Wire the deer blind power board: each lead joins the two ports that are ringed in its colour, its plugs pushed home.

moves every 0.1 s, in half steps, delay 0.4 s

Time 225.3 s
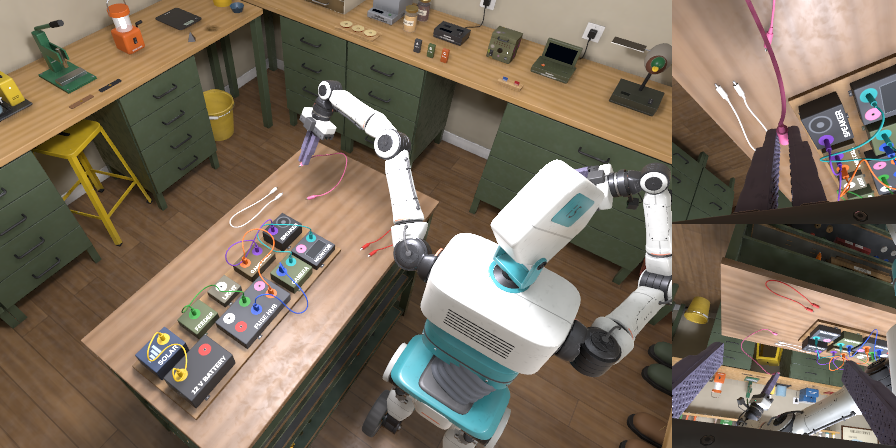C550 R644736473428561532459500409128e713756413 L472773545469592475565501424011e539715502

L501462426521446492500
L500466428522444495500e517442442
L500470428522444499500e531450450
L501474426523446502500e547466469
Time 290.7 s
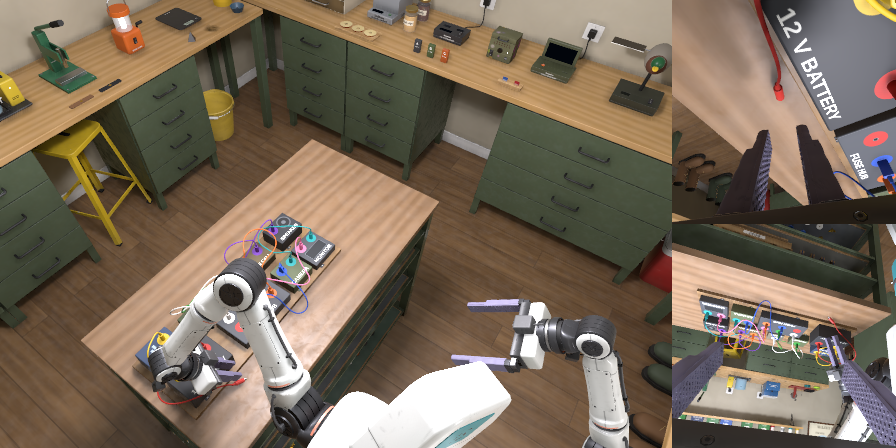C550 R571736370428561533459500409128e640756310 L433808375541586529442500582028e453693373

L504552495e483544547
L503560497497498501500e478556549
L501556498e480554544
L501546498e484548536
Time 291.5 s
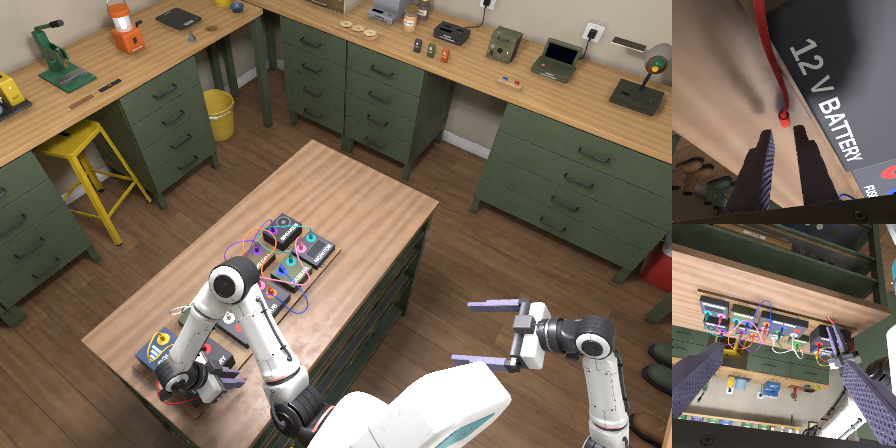C550 R571736370428562533459500409128e640756310 L433822374541587529441501581022e447706384

hold
hold
L500498500499500502478
hold
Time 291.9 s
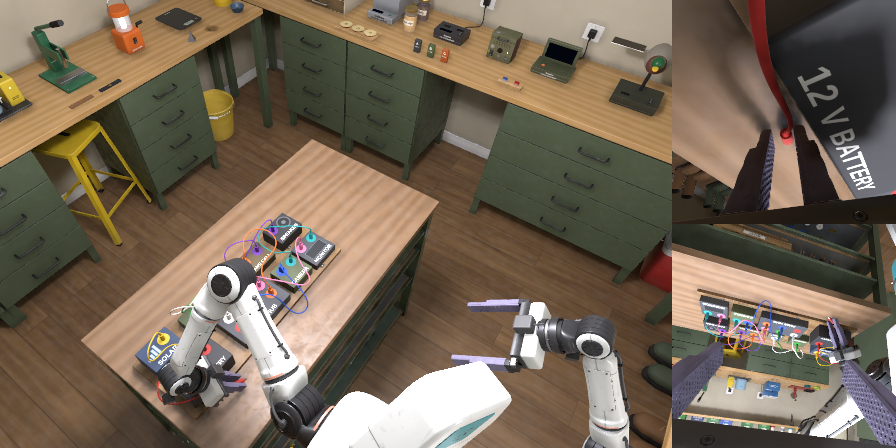C550 R571736370428561533459500409128e640756310 L433827374541587529441501581022e444712388

hold
hold
hold
hold
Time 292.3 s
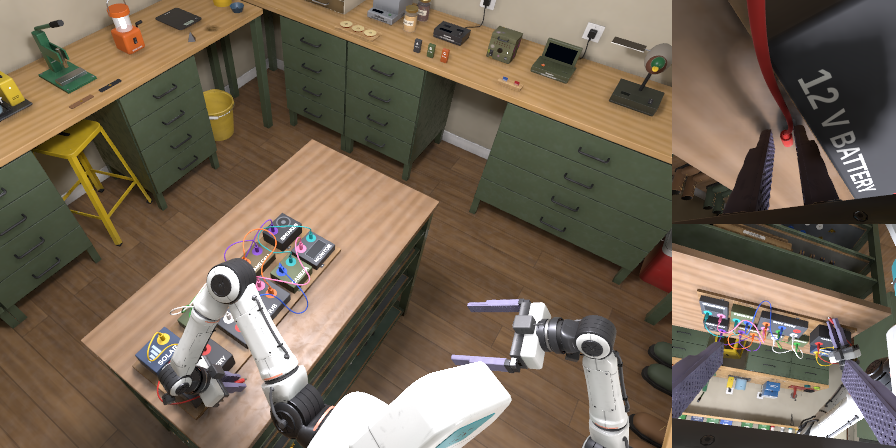C550 R571736370428562533459500409128e640756310 L433827374540587529441500581022e444712388

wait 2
L500472504499500502500
L499442506495500506500
L499418508484500521500
L498404510475502535500
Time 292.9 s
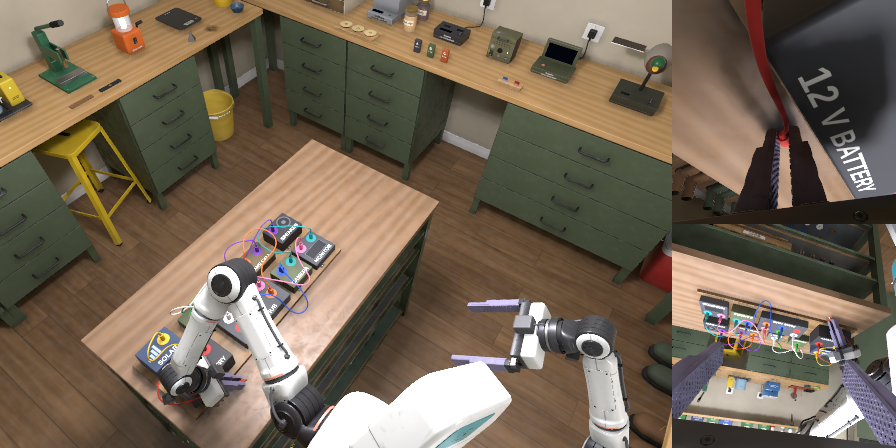C550 R571736370428561533459500409128e640756310 L433827374540587529441500581011e444712388

L502396510471504540500
L500394509472504538500
L500394509475506537500
L499394513475506537500
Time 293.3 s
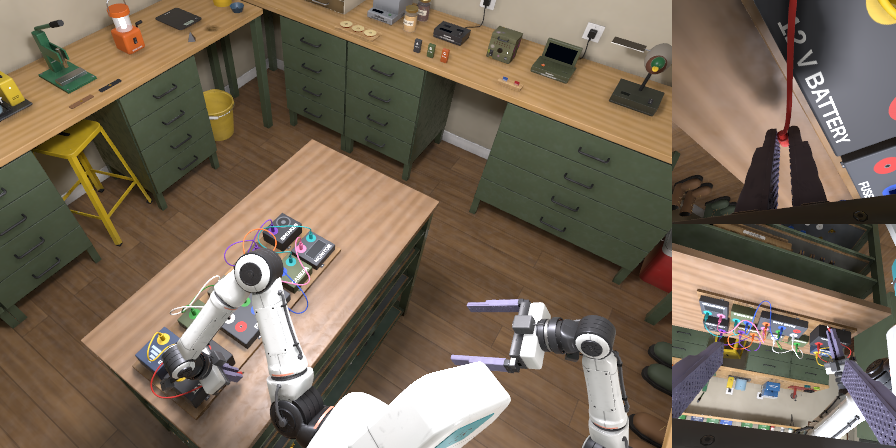C550 R570736370428562533459500409128e640756310 L433813376529593521441500581011e459705389

L495396531475506535500
L492404551479506532500
L489420574480508530500
L485438592482508529500e526546510
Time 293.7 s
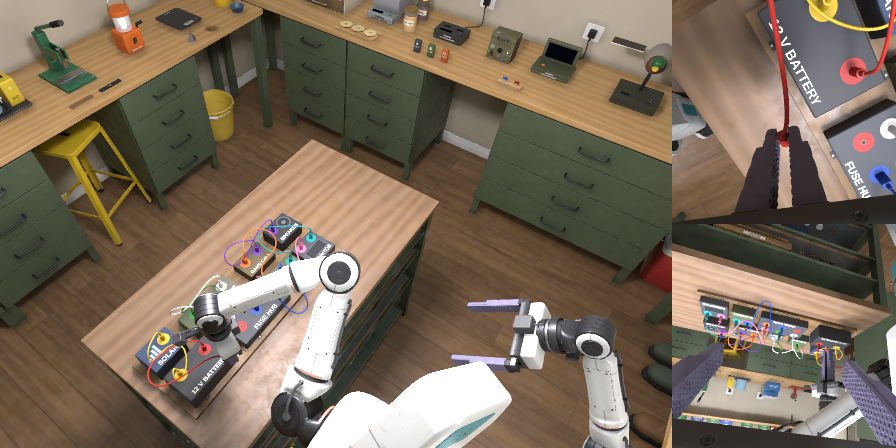C550 R571736370428562533459500409128e640756310 L433789378499600500445499583011e502706390

L484474603485510528500e514550517
L484512603486510527500e509560524
L487558582489512524500e514576522
L490592555493512521500e526588512
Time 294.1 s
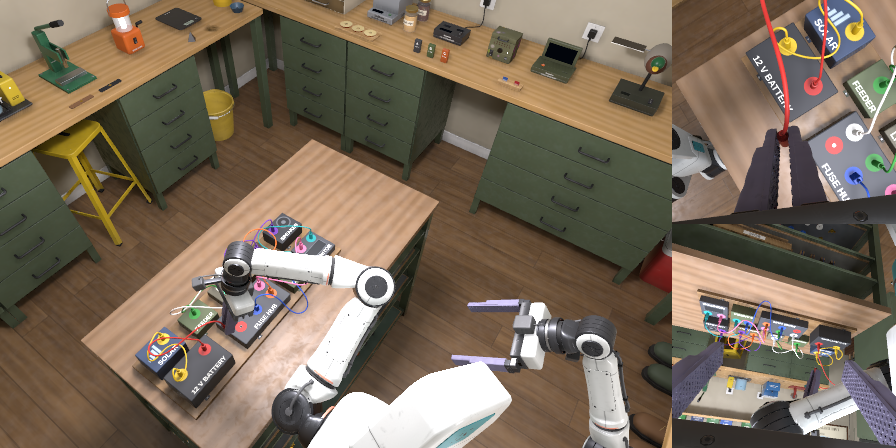C550 R571736370428562533459500409128e640756310 L431769391474595484449500586011e521719389

L495600531494512517500e529582500
L497594516496512514500
L497576507499510508500
L499556502498506504500
